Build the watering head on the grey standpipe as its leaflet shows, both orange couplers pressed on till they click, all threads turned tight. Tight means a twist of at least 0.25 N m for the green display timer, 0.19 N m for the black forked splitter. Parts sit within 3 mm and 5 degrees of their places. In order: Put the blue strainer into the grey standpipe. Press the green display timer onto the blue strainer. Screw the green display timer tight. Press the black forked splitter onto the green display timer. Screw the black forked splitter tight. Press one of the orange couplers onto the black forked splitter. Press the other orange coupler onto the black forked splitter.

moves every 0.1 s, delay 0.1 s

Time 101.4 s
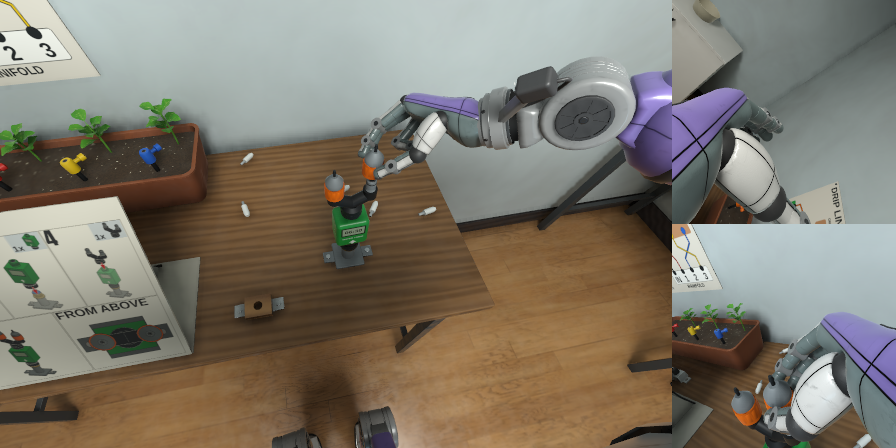C557 R514573322430566473464499593021t515527624i524562625m506563625r490542556e619531272 L389473276450511586583480552096t515512623i521394624m504394625r487393622e402477185 E487558

hold
hold
hold
R499501500502500500500
R499503499504500500500
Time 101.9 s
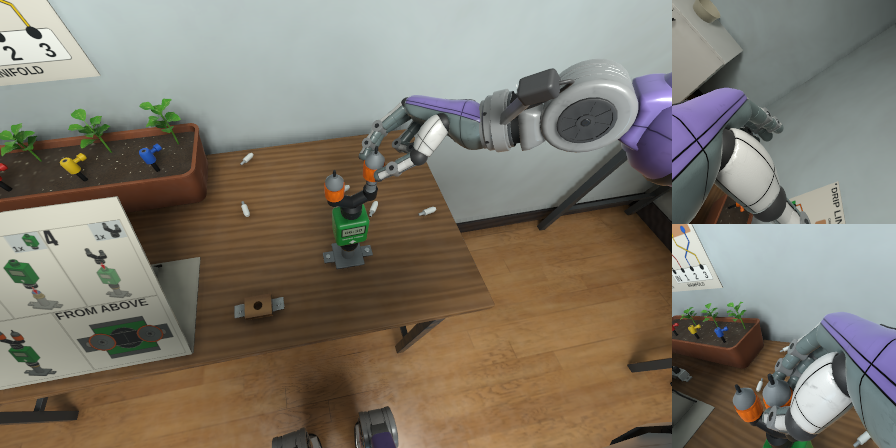C557 R515573322430566473464500593021t517527624i524562625m506563625r490543556e619531271 L389473276450512586583480552096t515512623i521394624m504394625r487393622e402477185 E487558

R500505499
R501505500
R500505500
R500506500
R500506500
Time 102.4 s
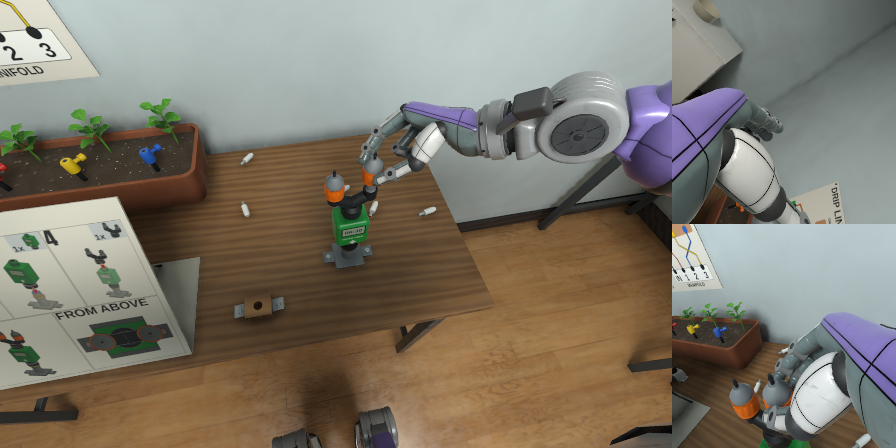C557 R514575321430567475464497593021t517527624i524562625m506563625r490543556e619531271 L389473276450512586583480552096t515512623i521394624m504394625r487393622e402477185 E487558

R500506500
R500505500
R500506500
R500507500t501533487m499485493
R500508500
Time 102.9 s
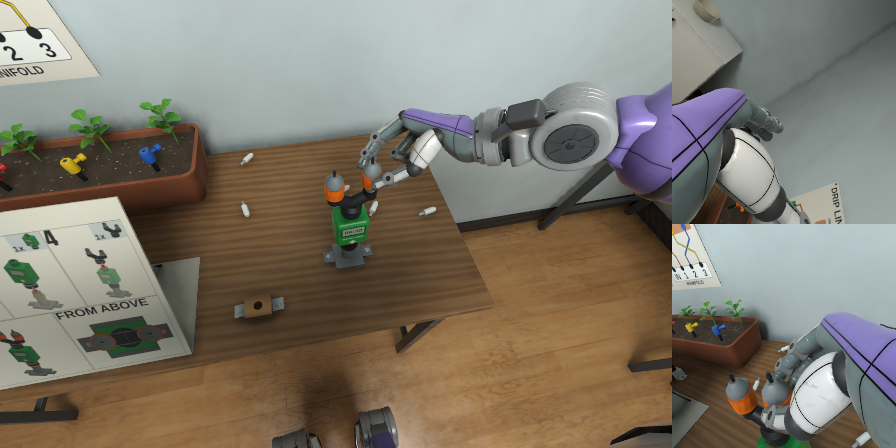C557 R514578321430567475464497593021t518527624i524562626m506562625r490543556e619532272 L389473276450511586583480552096t515512623i521394624m504394625r487393622e402477185 E487558

R500508500
R500507500
R500508500
R500510500
R500511500t499533487m499486494
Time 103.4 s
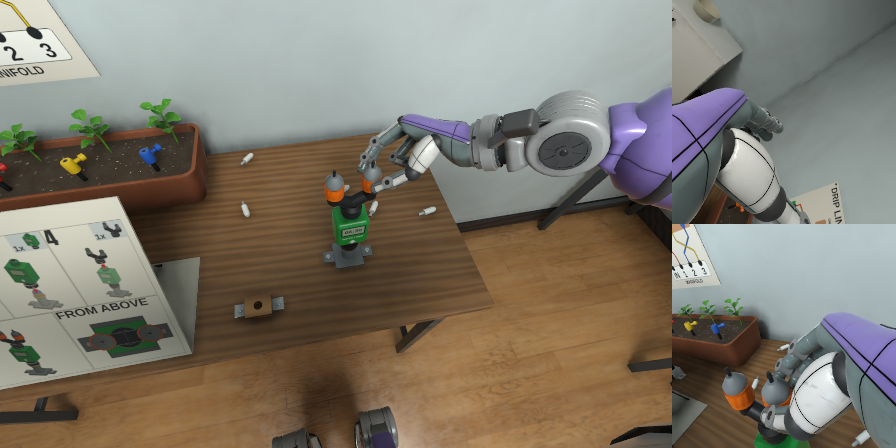C557 R514580322430567475464496593021t519527624i524562626m506562624r490543556e619533272 L389473276450511586583480552096t515512623i521394624m504394625r487393622e402477185 E487558

R500512500
R500512500
R500512500
Rt500533487
hold
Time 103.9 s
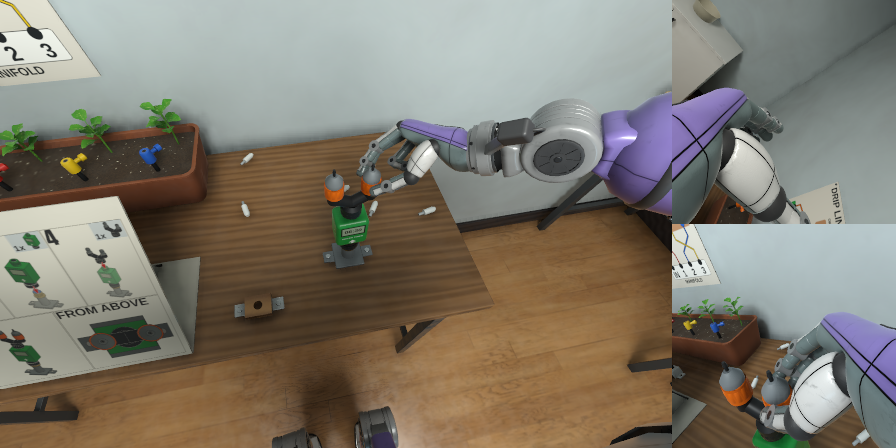C557 R514582322429566476464496593020t519527624i525562625m506562624r490543556e619534273 L389473276450511586583480552096t515512623i521394624m504394625r487393622e402477185 E487558

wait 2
R500507500
R500504500
R500501500
R500499500
R500497500
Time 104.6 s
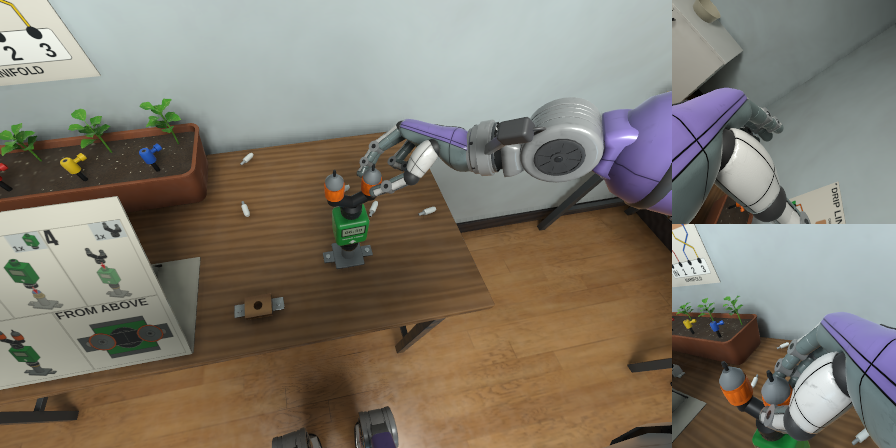C557 R514582321430567475464496593020t519526624i524561625m506562624r490543556e619534272 L389473276450512586583480552096t515512623i521394624m504394625r487393622e402477185 E487558

R500495500
hold
hold
hold
Rt501517495i498492497m500492497
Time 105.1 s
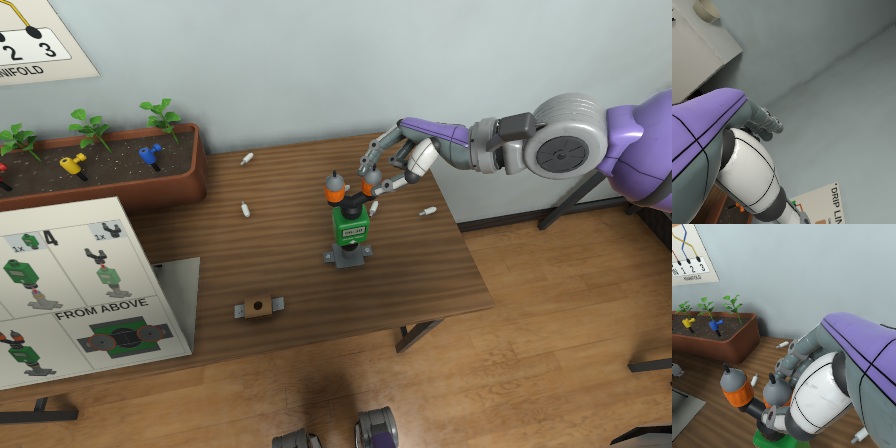C557 R514581321430567475464497593020t517526624i524562625m506562625r490543556e619533272 L389473276450511586583480552096t515512623i521394624m504394625r487393622e402477185 E487558

R500499500t501500500i500500501m500499500
Rt500499500i500501500m500501500
R501500500t500499500i500502500m500502500
R502499500t500499499i500502499m500502499
R503497501t501498500i500503500m500503500
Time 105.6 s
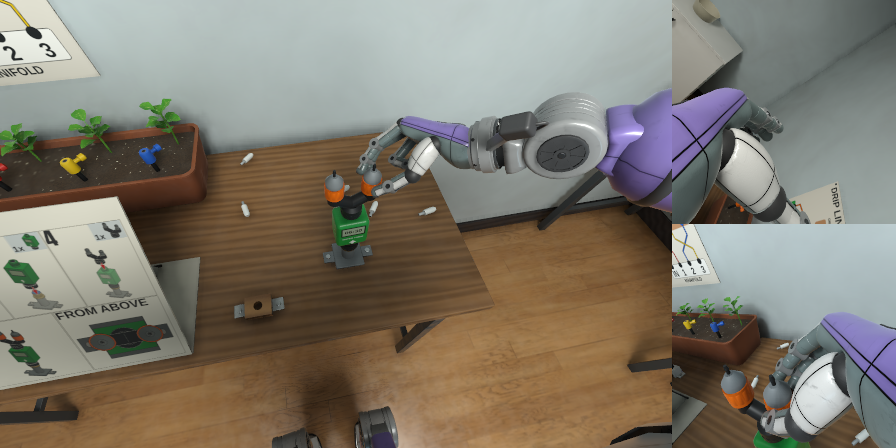C557 R514581321430567475464497593026t517523624i524564626m506564625r490543556e619533272 L389473276450511586583480552096t515512623i521394624m504394625r487393622e402477185 E487558

R505491502t500494500i500510500m500508500r500498504
R508486505t499489500i500514500m500513501r500499505
R509483512t498486500i500517500m500517500r500499505
R508482521499501500500t499491500r500499505
R506482534499501501500t499496500r500499505
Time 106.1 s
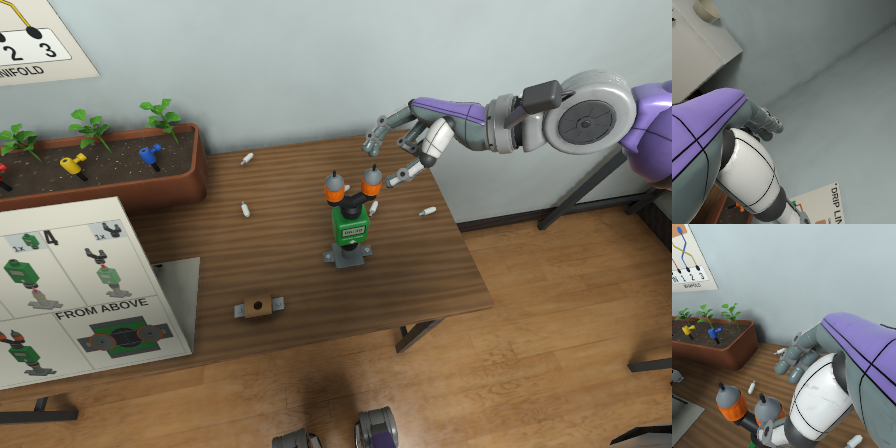C557 R517575324430567475464497593050t516513624i524578626m506578625r490542560e620531270 L389473276450511586583480552096t515512623i521394624m504394625r487393622e402477185 E487558

R504484542498501501500r500499504
R502487543498501501500e487502524
R500490539498501501500
R500493528499501501500
R500496517
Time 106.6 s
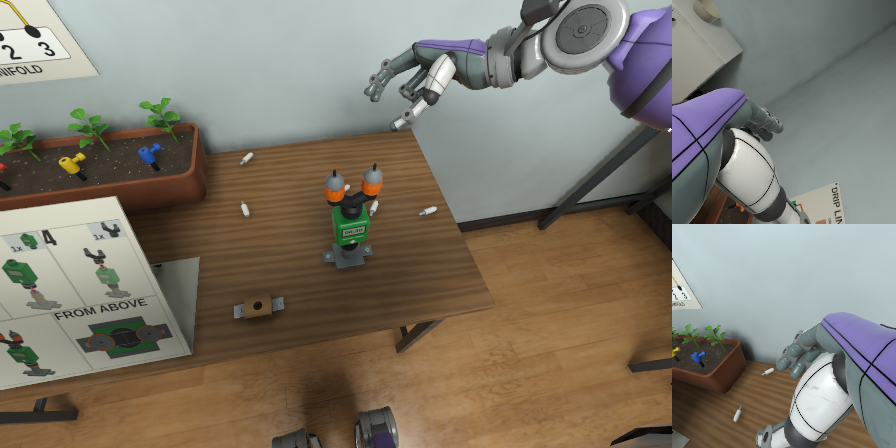C557 R519566345428565474465500594060t515509624i524584626m506585625r490541566e615532280 L389472276450512586583480552096t515512623i521394624m504394625r487393622e402477185 E487558

R501499508
hold
hold
R500500500
hold
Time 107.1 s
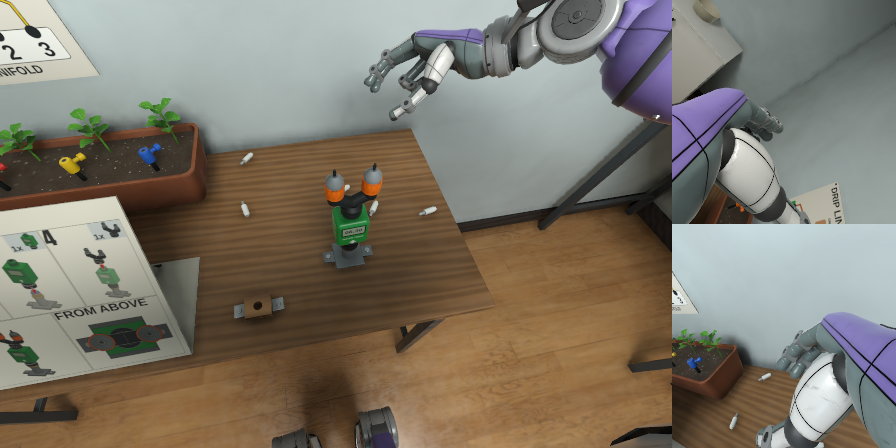C557 R519566348428564474466499594060t515509624i524584626m506585625r490541566e613533283 L389472276450511586583480552096t515512623i521394624m504394625r487393622e402477185 E487558

hold
hold
hold
hold
hold
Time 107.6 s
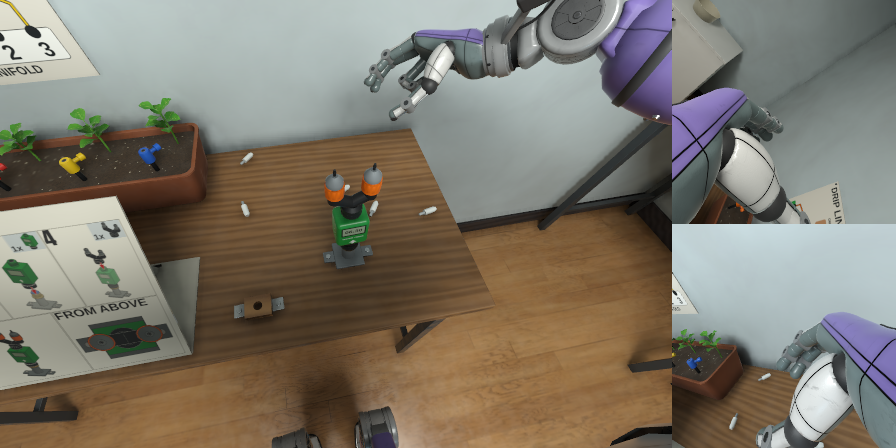C557 R519566348428564474466499594060t515509624i524584626m506585625r490541566e613533283 L389472276450512586583480552096t515512623i521394624m504394625r487393622e402477185 E487558

done
